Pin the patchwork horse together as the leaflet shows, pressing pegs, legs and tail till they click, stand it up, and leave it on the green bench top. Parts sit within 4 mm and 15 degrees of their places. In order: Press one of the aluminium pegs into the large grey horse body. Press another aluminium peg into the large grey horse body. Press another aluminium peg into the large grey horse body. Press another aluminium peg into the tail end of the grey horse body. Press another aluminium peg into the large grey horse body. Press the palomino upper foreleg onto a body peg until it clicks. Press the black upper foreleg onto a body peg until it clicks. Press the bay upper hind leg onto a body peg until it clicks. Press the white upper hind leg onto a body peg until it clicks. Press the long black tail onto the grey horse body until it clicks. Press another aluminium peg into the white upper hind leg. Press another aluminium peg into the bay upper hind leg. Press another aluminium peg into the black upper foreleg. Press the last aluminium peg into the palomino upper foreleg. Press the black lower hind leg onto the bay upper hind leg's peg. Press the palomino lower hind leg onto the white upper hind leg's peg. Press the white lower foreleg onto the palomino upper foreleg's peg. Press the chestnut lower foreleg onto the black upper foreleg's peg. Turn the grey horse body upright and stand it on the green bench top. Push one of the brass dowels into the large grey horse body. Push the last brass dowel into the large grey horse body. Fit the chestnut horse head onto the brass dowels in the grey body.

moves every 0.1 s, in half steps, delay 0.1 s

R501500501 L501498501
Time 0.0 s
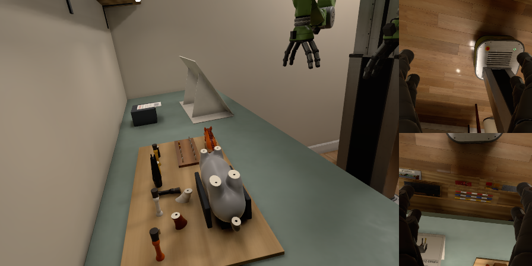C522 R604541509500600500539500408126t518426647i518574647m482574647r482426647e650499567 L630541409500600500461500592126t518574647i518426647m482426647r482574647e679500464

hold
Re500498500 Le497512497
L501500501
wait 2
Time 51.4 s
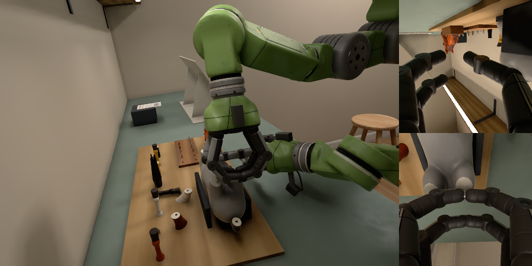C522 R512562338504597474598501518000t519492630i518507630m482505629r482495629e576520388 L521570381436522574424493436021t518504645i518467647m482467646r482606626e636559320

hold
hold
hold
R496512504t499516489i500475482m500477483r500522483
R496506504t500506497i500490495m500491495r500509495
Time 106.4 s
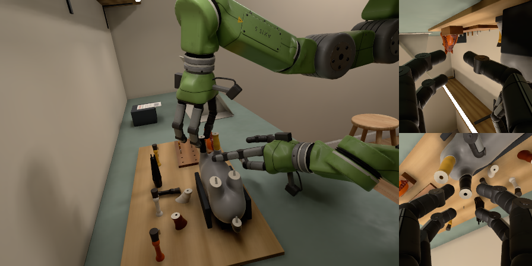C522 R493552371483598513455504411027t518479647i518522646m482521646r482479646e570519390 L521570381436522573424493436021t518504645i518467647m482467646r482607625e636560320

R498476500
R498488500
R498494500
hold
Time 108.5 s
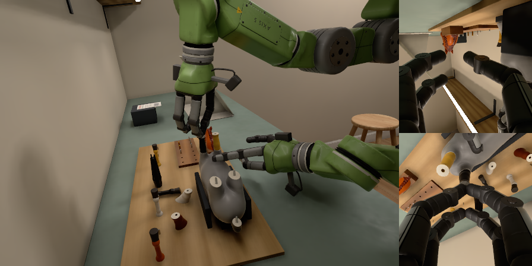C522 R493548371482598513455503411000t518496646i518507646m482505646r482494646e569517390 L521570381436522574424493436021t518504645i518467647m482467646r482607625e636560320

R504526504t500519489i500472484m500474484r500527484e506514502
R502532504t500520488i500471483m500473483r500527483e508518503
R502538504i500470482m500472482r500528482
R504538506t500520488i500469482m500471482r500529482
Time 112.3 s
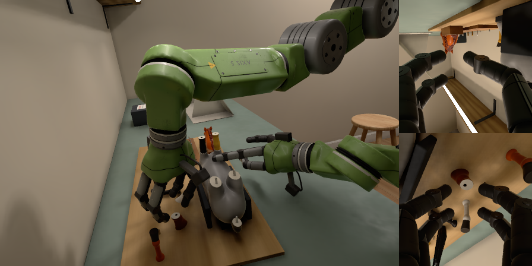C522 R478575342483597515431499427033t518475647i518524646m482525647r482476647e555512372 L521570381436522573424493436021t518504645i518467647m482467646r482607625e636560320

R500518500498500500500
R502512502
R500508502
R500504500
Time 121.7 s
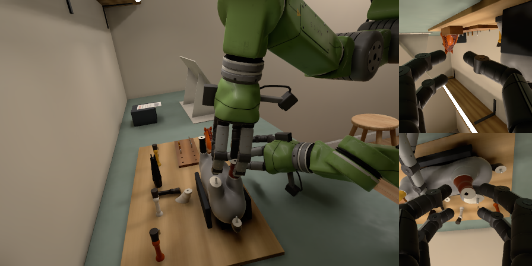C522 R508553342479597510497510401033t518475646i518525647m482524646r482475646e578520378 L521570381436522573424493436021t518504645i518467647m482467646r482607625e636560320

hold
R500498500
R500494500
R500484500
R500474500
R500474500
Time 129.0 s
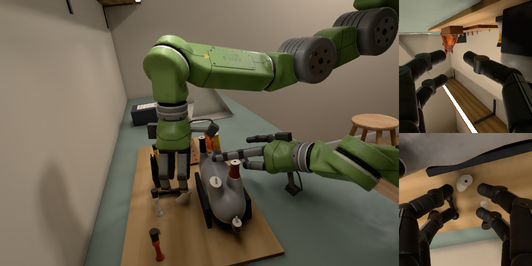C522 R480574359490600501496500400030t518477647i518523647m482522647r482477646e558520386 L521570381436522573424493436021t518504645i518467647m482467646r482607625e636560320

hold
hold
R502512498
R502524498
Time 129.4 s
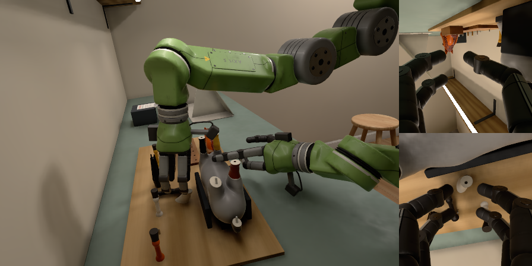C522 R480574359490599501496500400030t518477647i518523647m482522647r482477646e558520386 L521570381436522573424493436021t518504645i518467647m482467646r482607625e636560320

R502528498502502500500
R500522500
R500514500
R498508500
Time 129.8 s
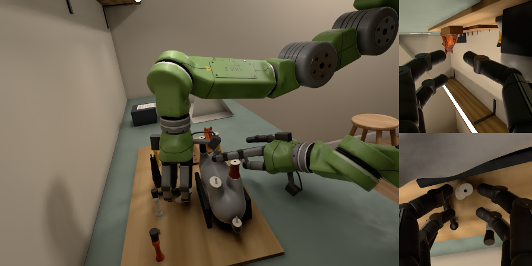C522 R481580359490599502496501400030t518477647i518523647m482522647r482477646e558522386 L521570381436522573424493436021t518504645i518467647m482467646r482607625e636560320

hold
hold
hold
Rt500506500i500495500m500495500r500504501
R502500500
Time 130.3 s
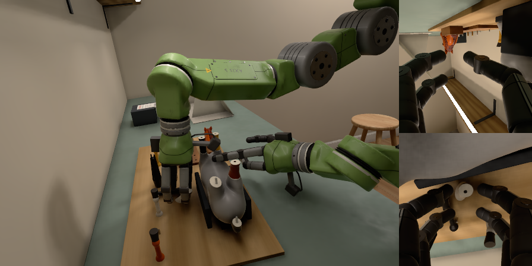C522 R481580359490599502496501400030t518477647i518523647m482522647r482477646e558522386 L521570381436522573424493436021t518504645i518467647m482467646r482607625e636560320

Ri500494500m500494500r500505500
Rt500506500i500494500m500494500r500506500
Rt500505500i500494500m500494500r500506500
Rt500506500i500494500m500494500r500506500
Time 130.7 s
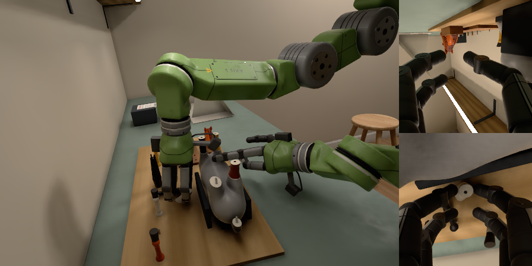C522 R481580359490599502496501400017t518484647i518517647m482517647r482482647e559522386 L521570381436522573424493436021t518504645i518467647m482467646r482607625e636560320

Rt500500499i500499500m500494500r500506500
Rt500500499m500494499r500506499
Ri500499499m500494500r500506500
Rm500494500r500506500
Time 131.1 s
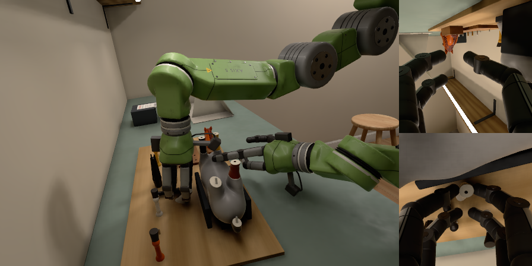C522 R481580359490599502496501400015t518485647i518516648m482510647r482489647e559522386 L521570381436522573424493436021t518504645i518467647m482467646r482607625e636560320

Rr500505500
Rt500504499i500493498m500496498r500505498
Rt500510496i500484494m500488493r500513493
Rt500516493i500476489m500480488r500520488
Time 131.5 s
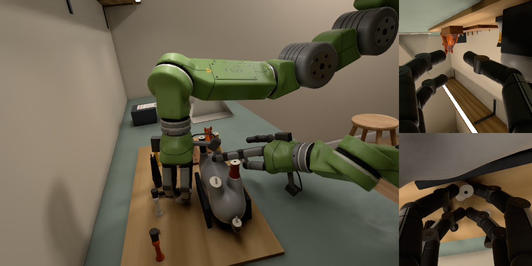C522 R481580359490599502496501400015t518485647i518516647m482506647r482493647e559522386 L521570381436522573424493436021t518504645i518467647m482467646r482607625e636560320

Rt500516492i500476488m500479487r500521487
Rt500517492i500477489m500479488r500521488
R500498500
R500494498t500516493
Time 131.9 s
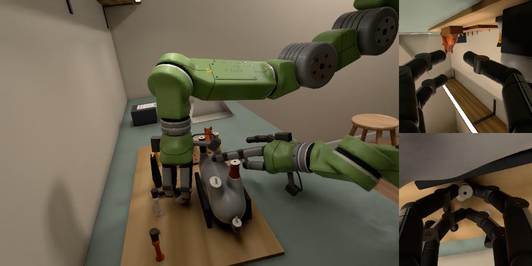C522 R481580359490599502496501400011t518487646i518513646m482505646r482495646e559522386 L521570381436522573424493436021t518504645i518467647m482467646r482607625e636560320

R500484498
R500470500t500512496i500484494m500486493r500514493
R500452500t500508497i500490496m500491496r500508496
R500434500
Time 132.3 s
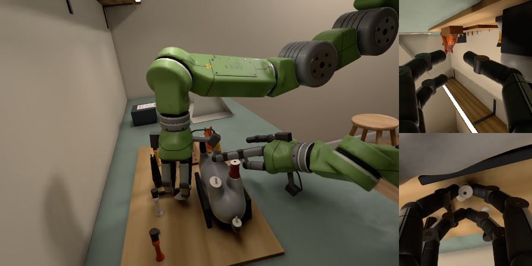C522 R481577359490599502496501400011t518486646i518513646m482505646r482494646e558521386 L521570381436522573424493436021t518504645i518467647m482467646r482607625e636560320

R504424496i500489496
R511420489500502500500i500487495m500490495r500511495
R520426476500506500500t500510496i500485494m500488494r500513494
R529438458500512498500t500512495i500483493m500485493r500515493
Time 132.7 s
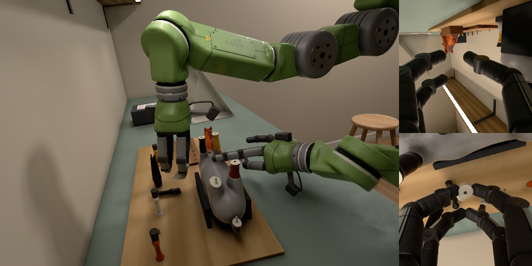C522 R482561358489599501495501400012t518486647i518514647m482505646r482493646e558516385 L521570381436522573424493436021t518504645i518467647m482467646r482607625e636560320

R541454443500516498500t500514494i500480492m500483491r500517491
R550466432498520498500i500479491m500482491r500518491
R551476434498518498500t500515493i500479490m500481490r500519490e522486470 Le500500498
R542482445498516498500
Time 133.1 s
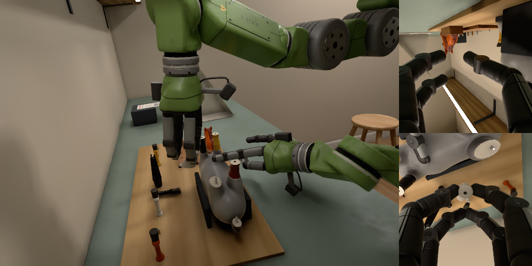C522 R490550347490599502484500401011t518486647i518514647m482505646r482494646e561512380 L521570381436522573424493436021t518504645i518467647m482467646r482607625e636560320

R527492464500510498500t500514494i500481492m500484491r500517491
R514502481500506500500t500509497i500488496m500490496r500510496
R505508492t500508497i500489496m500491496r500509496
R500508500
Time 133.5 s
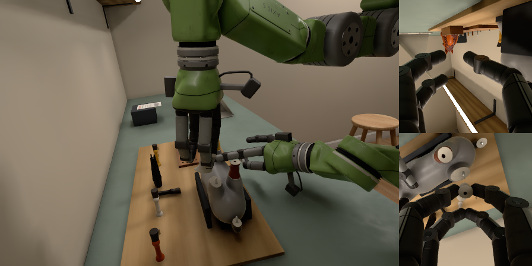C522 R497548338490600502475500403011t518487646i518514647m482505646r482494646e564511375 L521570381436522574424493436021t518504645i518467647m482467646r482607625e636560320

R500504502
hold
R500502500
hold
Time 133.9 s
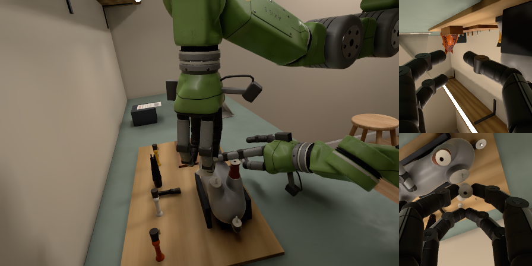C522 R497549338490600502475500403012t518486647i518514647m482505646r482493646e564511375 L521570381436522573424493436021t518504645i518467647m482467646r482607625e636560320

hold
R510502497504500498500
R523504494510502499500
R521504494508502499500
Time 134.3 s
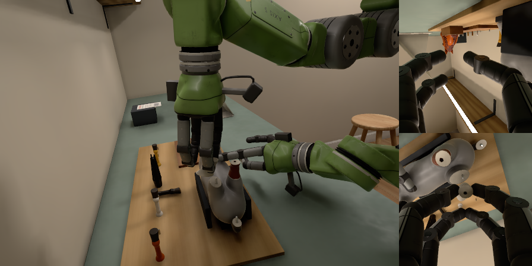C522 R498550338491600503475501403012t518486647i518514647m482505646r482493646e565511375 L521570381436522573424493436021t518504645i518467647m482467646r482607625e636560320

R510504497504502498500
hold
R502502500
R502504500
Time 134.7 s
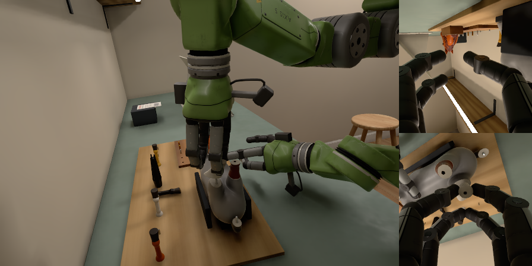C522 R500550337492599508474505404012t518486647i518514647m482505646r482493646e566511374 L521570381436522574424493436021t518504645i518467647m482467646r482607625e636560320

R500506500
R500506500
R500504500
R500506500
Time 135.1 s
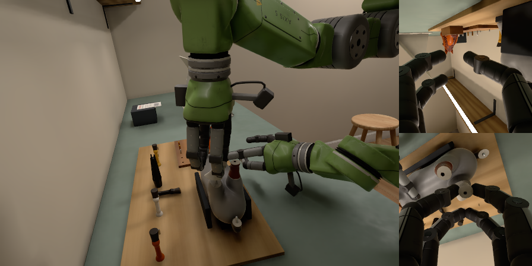C522 R501551337492599507474505404012t518486647i518514647m482505646r482493646e566512374 L521570381436522573424493436021t518504645i518467647m482467646r482607625e636560320

R500506500
R500508500
R500508500
hold
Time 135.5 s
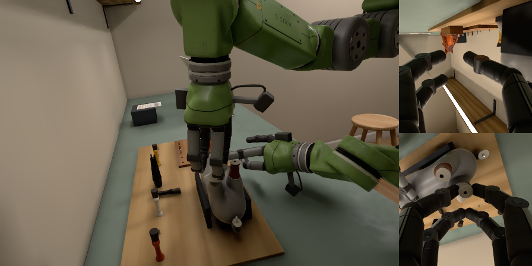C522 R501553337492599507474505404012t518486647i518514647m482505646r482493646e567513374 L521570381436522573424493436021t518504645i518467647m482467646r482607625e636560320

hold
hold
R500502500
R500506500
R500506500
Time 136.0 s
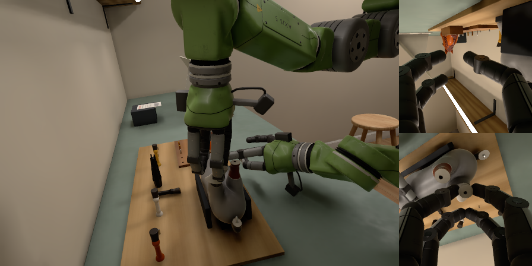C522 R501553337492599508474505404012t518486647i518514647m482505646r482493646e567513374 L521570381436522573424493436021t518504645i518467647m482467646r482607625e636560320

R500506500
hold
hold
Rt500506497i500492497m500493497r500507497
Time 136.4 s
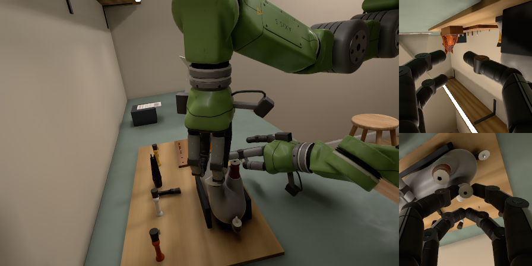C522 R501554337492599507474505404012t518486647i518514647m482505646r482493646e567514374 L521570381436522573424493436021t518504645i518467647m482467646r482607625e636560320

Rt500502499i500497499m500498499r500502499
Rt500499500i500501500m500501500r500499500
Rt500499500i500501500m500501500r500499500
Rt500498500i500502500m500502500r500498500
Rt500498500i500502500m500502500r500498500
Rt500494500i500505500m500507500r500493500
Rt500490500i500510500m500516500r500485500
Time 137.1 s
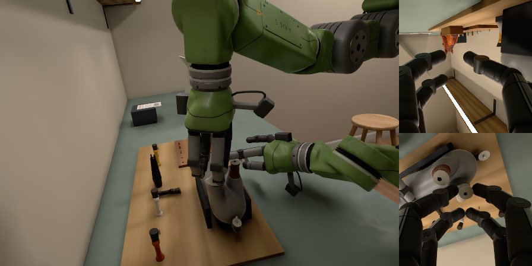C522 R501555337492599507474505404018t518483647i518517647m482508646r482491646e567514374 L521570381436522573424493436021t518504645i518467647m482467646r482607625e636560320

Rt500490500i500510499m500518500r500484500
Rt500495500i500506499
hold
hold
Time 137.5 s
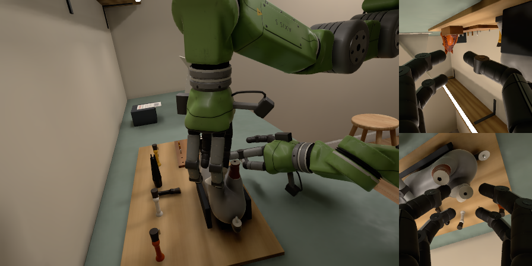C522 R501555337492599507474505404036t518474647i518526646m482523646r482476646e567514374 L521570381436522573424493436021t518504645i518467647m482467646r482607625e636560320

hold
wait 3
R500498500
R500482500
R500468500500498500500
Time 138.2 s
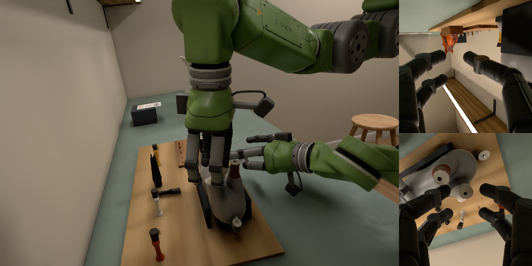C522 R501554337492599508474505404036t518474647i518526646m482526646r482474646e567514374 L521570381436522573424493436021t518504645i518467647m482467646r482607625e636560320

R500470500500490502500
R502482500500480504500
R502492498498470506500
R502496496496466506500
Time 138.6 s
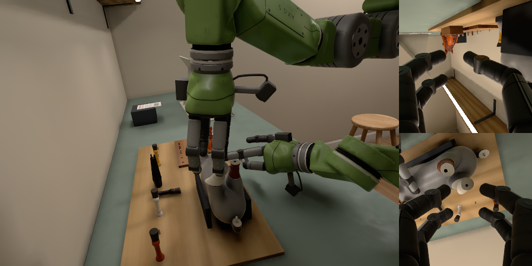C522 R501549337489599506484504401036t518474647i518526646m482526646r482474646e567511374 L521570381436522573424493436021t518504645i518467647m482467646r482607625e636560320

R502498496496464506500
R502500498496464506500
R502500498496464506500
R502498498495464508500
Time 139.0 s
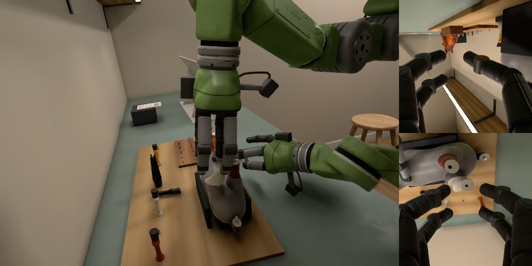C522 R501548336484599499511501401036t518474647i518526646m482526646r482474646e570514376 L521570381436522573424493436021t518504645i518467647m482467646r482607625e636560320

R502500498495464508500
R502500496496464506500
R502500496496464506500
R502498496495464508500
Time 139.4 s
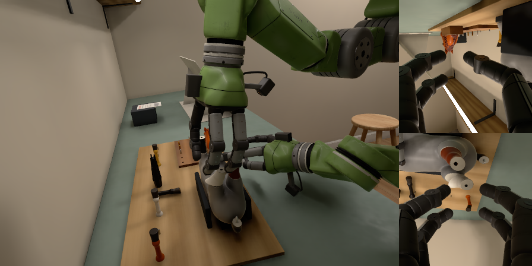C522 R502548335480598490537498407036t518474647i518526646m482526646r482474646e572518379 L521570381436522573424493436021t518504645i518467647m482467646r482607625e636560320

R502498496495464508500
R502500498498464506500
R500500498496464506500
R500500498496464506500e503502512
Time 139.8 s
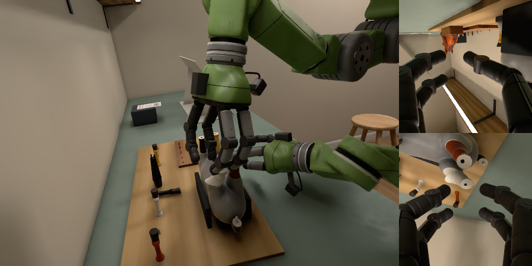C522 R502548334479596482561499421036t518474647i518526646m482526646r482474646e574520381 L521570381436522573424493436021t518504645i518467647m482467646r482607625e636560320

R502498496496466506500
R502498496496466506500
R502506498496472506500
R500514498498480504500
